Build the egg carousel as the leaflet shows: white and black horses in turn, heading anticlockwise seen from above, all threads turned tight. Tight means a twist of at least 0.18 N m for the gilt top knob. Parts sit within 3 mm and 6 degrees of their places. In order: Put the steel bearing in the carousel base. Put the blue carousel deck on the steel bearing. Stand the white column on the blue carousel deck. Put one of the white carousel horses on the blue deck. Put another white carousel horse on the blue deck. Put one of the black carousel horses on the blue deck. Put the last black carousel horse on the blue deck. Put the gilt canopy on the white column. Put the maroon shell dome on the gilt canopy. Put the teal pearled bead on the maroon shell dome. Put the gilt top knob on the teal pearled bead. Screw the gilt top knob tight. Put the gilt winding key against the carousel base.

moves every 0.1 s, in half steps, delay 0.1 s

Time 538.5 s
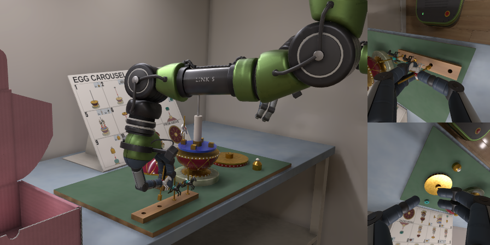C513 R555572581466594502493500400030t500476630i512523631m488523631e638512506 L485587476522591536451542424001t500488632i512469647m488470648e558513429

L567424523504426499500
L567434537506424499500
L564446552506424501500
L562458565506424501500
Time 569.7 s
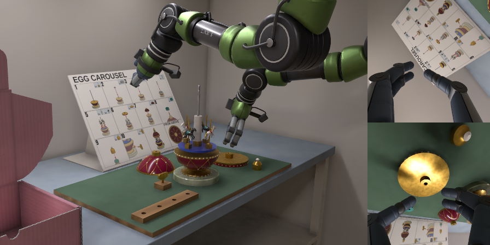C513 R530591574467594488500488401045t500469630i512530631m488531631e620512520 L463539551461543581462573443019t500499641i512462647m488462647e545509447

L526566392446554531500
L528566390448550527500
L530564389449546525500
L532562389449544521500
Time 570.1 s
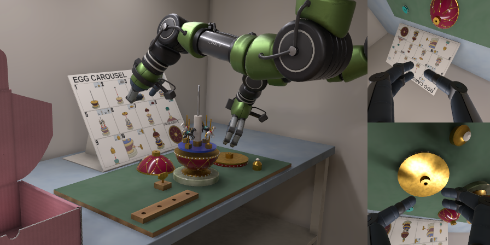C513 R530591574467594488500488401045t500469630i512530631m488531631e620512520 L468551533477562575431544442019t500499641i512462647m488462647e552512437

L534560389450542519500
L534556387450540517500
L534552387452538514500
L534546389454536514500
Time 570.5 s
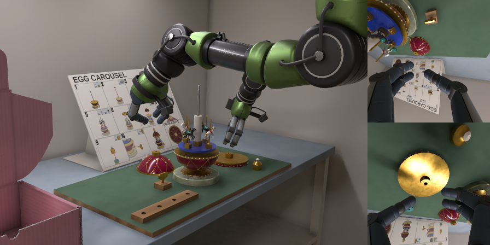C513 R530591574467594488500488401045t500469630i512530631m488531631e620512520 L473562513486580558414519453019t500499641i512462647m488462647e559513429

L533542395457534511500
L528532414465528508500
L520522438474520504500
L512512465
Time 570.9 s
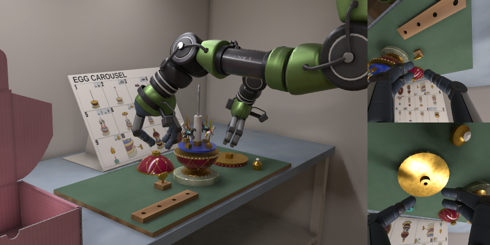C513 R530591573467594488500488401045t500469630i512530631m488531631e620512520 L479571493490592537405502470019t500499641i512462647m488462647e568512422

L506506485494504501500
hold
L502500498
hold
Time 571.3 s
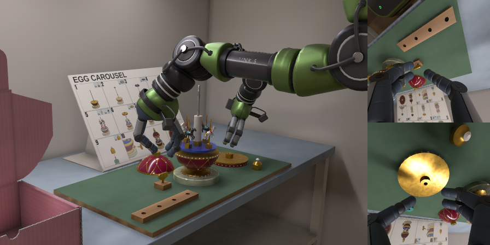C513 R530591574467594488500488401045t500469630i512530631m488531631e619512520 L480572490491594533404500473019t500499641i512462647m488462647e568512421

hold
R502512500t500509500i500491500m500491500
R502528500498500500500t500512500i500487500m500488500
R500540502t500512500i500487500m500488500 L502498500
R500542502t500502499i500498499m500498499
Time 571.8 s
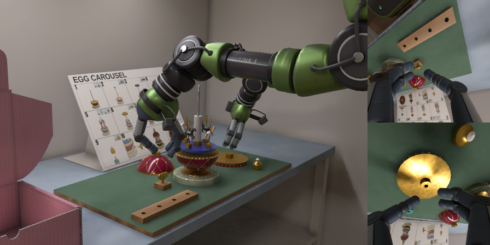C513 R530595574467594488500487401024t500479630i512519631m488521631e618512521 L480572490491594533404500473019t500499641i512462647m488462647e568512421

R500538500t500505497i500496498m500496498
R502530498t500501499i500499499m500499499
R502518498t500505499i500496499m500496499
R502508500i500496499
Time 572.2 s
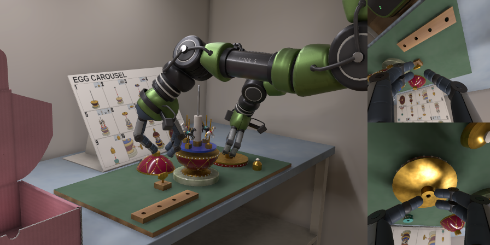C513 R530600574467594487500487401020t500481628i512518630m488519630e616511522 L480572490491594533404500473019t500499641i512462647m488462647e568512421

Rt500504499
Ri500495499m500498500
Rt500504498m500498500
R502498500t500505497i500494498m500498499
R502482498i500493498m500497499
R499460496t500506498
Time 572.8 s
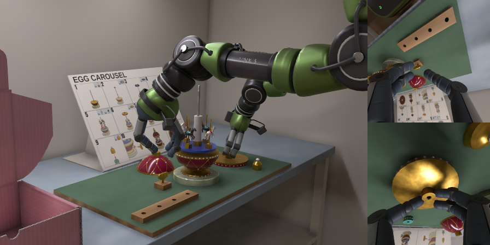C513 R530600574468594487500487401016t500483628i512518630m488515629e616511522 L480572490491594533404500473019t500499641i512462647m488462647e568512421

R488430490
R479408481500496500500t500506497i500491496m500498499
R469392471500494500500
R462384468500492500500t500504498i500492496m500500501
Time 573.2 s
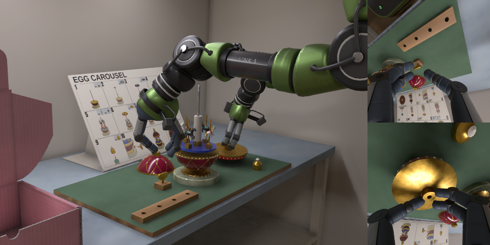C513 R528589572468594487501487401014t500485628i512518631m488512628e619512520 L480572490491594533404500473019t500499641i512462647m488462647e568512421

R457382465500492500500t500503500i500493497m500501501
R456382465500492500500t500502500m500502501
R456382465500492500500t500502500
R457382465500494500500t500501500i500494498m500502501
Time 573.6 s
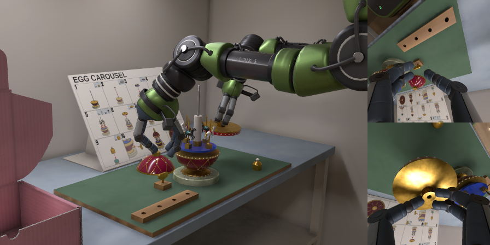C513 R520569566468594487505487401015t500484629i512518631m488513629e617511520 L480572490491594533404500473019t500499641i512462647m488462647e568512421

R457384465500494500500i500495498m500502501
R457384463498492500500t500501499
R458386456498492500500i500496498
R459390448498492500500m500501500
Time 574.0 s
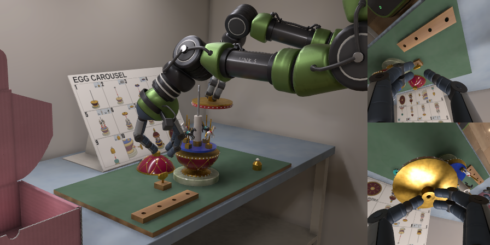C513 R514552561469594486508488401017t500482630i512518631m488515630e612511520 L480572490491594533404500473019t500499641i512462647m488462647e568512421

R462404431500492500500
R465420415500490500500t500504499i500495498m500499500
R475450401500492500500t500505498i500494497
R483474399500492500500m500498499
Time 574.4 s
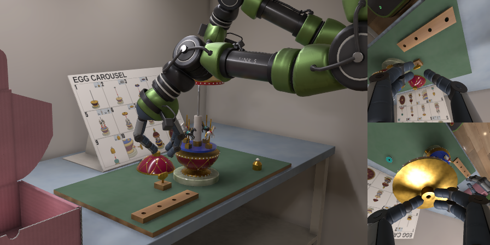C513 R506533548469594484514487402017t500483630i512518631m488515630e604509519 L480572490491594533404500473019t500499641i512462647m488462647e568512421

R492498416t500504498
R496508440t500502499i500495498m500501500
R501510467
Rt500501499i500496498
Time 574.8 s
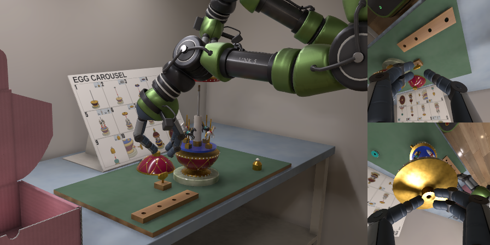C513 R504533535470594483516488402016t500483629i512518631m488514629e604509517 L480572490491594533404500473019t500499641i512462647m488462647e568512421

hold
Rt500502499
Rt500504498i500495497m500499500
Rt500505498i500494498
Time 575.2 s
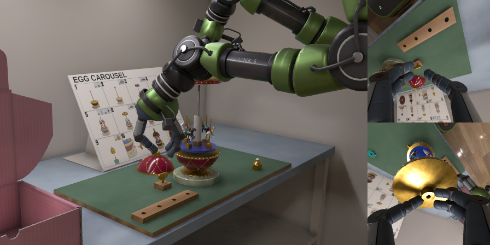C513 R504533534470594483517487402017t500482630i512517631m488515630e604509516 L480572490491594533404500473019t500499641i512462647m488462647e568512421

R502500500i500494497
R502504500498498500500
R502510500t500503498
R504514499498500498500t500502499i500495498
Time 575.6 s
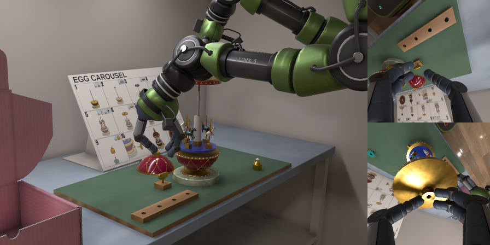C513 R504534534470594482517487402016t500483629i512518631m488514629e604509516 L480572490491594533404500473019t500499641i512462647m488462647e568512421

R504516499m500501500
R502516500
R502518500
R502516500
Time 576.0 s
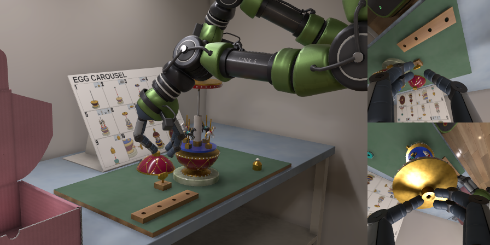C513 R504537534471594481517486402016t500483629i512517631m488515629e605509516 L480572490491594533404500473019t500499641i512462647m488462647e568512421

R504520499
R502528500
R502544500t500503498m500499500
R502562500
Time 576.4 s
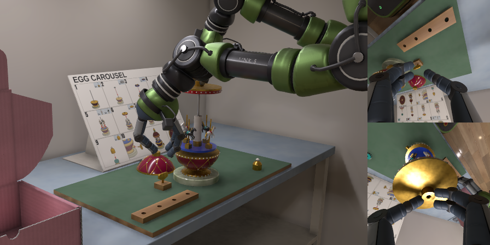C513 R504541534471594481517486402016t500483629i512517631m488515630e606509516 L480572490491594533404500473019t500499641i512462647m488462647e568512421

R504574499
R504574499t500503499i500494497
R504562499
R502544500
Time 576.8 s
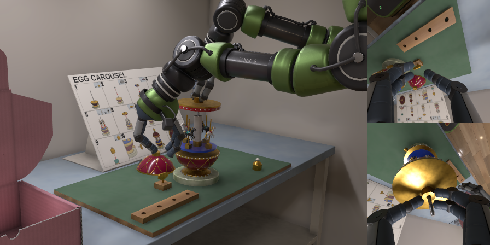C513 R504552534471594481517486402016t500483629i512517631m488514629e608510516 L480572490491594533404500473019t500499641i512462647m488462647e568512421

R502526500
hold
hold
Ri500495498m500501500
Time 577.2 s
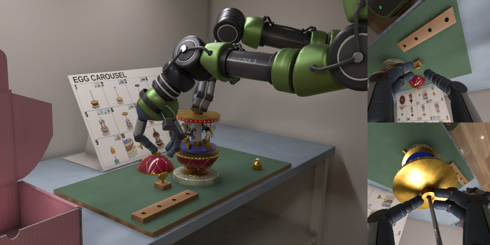C513 R504558534471594482517486402016t500483629i512517631m488514629e609510516 L480572490491594533404500473019t500499641i512462647m488462647e568512421

hold
hold
Rt500501499i500498499 L488500512500502500500t500518496i500505486m500505486
R504496499t500499500i500499500m500499500 L472504529502504498500t500531490
R512484500t500498500i500501500m500501500 L452506555503508495500t500528490
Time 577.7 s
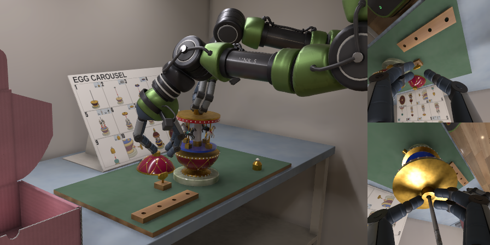C513 R504558534471594482517486402017t500483629i512518631m488515630e609510516 L480572491491594533404500473020t500502640i512465644m488465645e568512422

R525472504t500497500i500503500m500503500 L440510577505510495500t500518492i500501493m500501493
R552462507t500496500i500504500m500505500 L435512596505512495500
R575458512502504502500t500493500i500507500m500509501 L441514609507514493500i500501498m500501498
R598458518506510501500i500506499 L457514619507514493500
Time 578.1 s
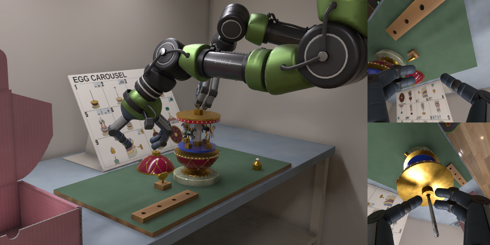C513 R508555534471594482517486402022t500479629i512520632m488517630e612511516 L470574502496593536402504478044t500531630i512469631m488469631e556513431

R609460522511516502500i500504499 L474514622507514493500
R615464523512522502500m500503500 L491514625507514493500
R618466525512524502500 L505514625507514493500
R612468524512524502500m500501500 L525514624507514493500
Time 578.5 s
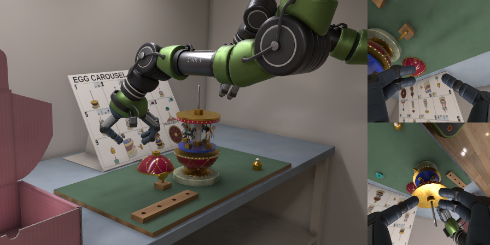C513 R527547538468594490507492401034t500474630i512525631m488525630e632513513 L464577526504592540401510488045t500532629i512469631m488469631e539508449

R603470523512522502500 L542514619507514493500
R582476519511518502500 L559514608507514493500
R561482512508512501500 L564516593507512495500
R534490506 L556520566505510495500
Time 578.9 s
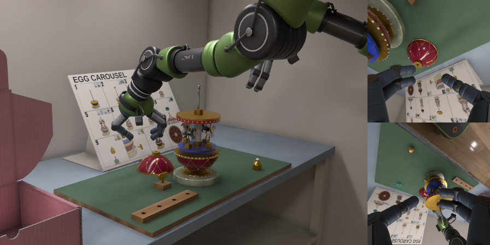C513 R542543542466594500496498400035t500474630i512526631m488525630e643512511 L470580544511590542401514496045t500532629i512469631m488469631e535504458

R516494501502504500500 L537524540
L519518519
hold
hold
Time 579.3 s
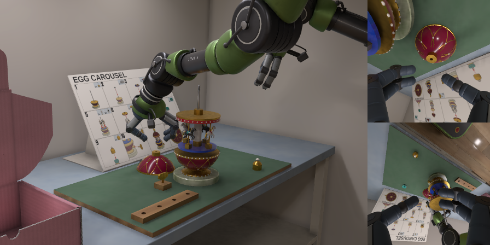C513 R547542543466594503492500400035t500474630i512526631m488525630e647511511 L478584554515589543401516501045t500532629i512469631m488469631e535502464

hold
L501512496t500496500i500504500m500504500
L501526496t500488500i500512500m500512500
L499538496t500488500i500512500m500512500
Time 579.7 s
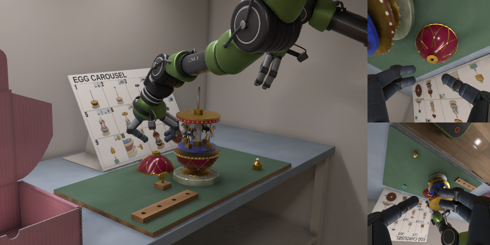C513 R547542543466594503492500400035t500474630i512526631m488525630e647511511 L478585554515589544401516501041t500530629i512471631m488471631e534501464

L500540498502502500500i500508500m500508500
L500536498t500497499i500502499m500502499
L502530498t500497500i500503500m500503500
Lt500498499i500502499m500502499
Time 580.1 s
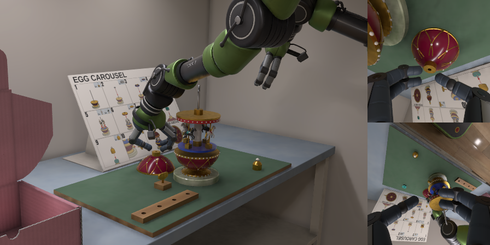C513 R546542543466594503492500400035t500474630i512526631m488525630e647511511 L477592554515588544401516502021t500519629i512481630m488481630e531499467

L504508497t500495498i500504499m500504499
Lt500493496i500506498m500505498
hold
Lt500494497i500507497m500504498
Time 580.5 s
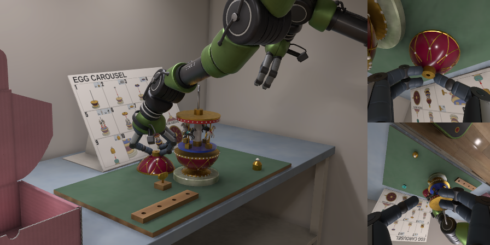C513 R547542543466594503492500400035t500474630i512526631m488525630e647511511 L478594554515588544401516502016t500517628i512482630m488484629e531498468

L500494498m500503499
L500478498i500508497
L496460490
L484448464t500495498
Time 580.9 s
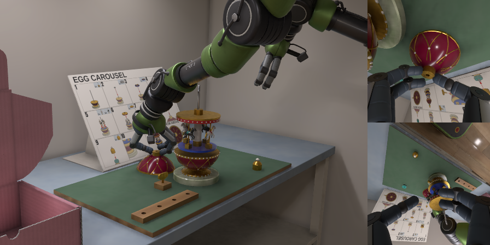C513 R547542543466594503492500400035t500474630i512526631m488525630e647511511 L478593554516588544401517502013t500515627i512482630m488488628e531499467

L469444434500498500500
L456444408t500496499i500508497
L454444396i500507498m500499501
L464434397t500497500
